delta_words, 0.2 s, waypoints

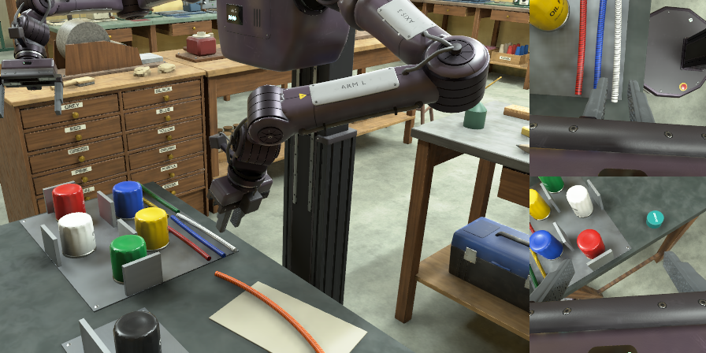R -522 336 1123, 14 71 -69, -98 0 -20, 110. L -68 495 900, -27 91 32, 77 0 64, 24. Base. Camera 1355, 0 40 92, 100 -1 0

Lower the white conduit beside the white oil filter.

R right 0 tipaway 0 L left 11 down 28 away 10 B501500500
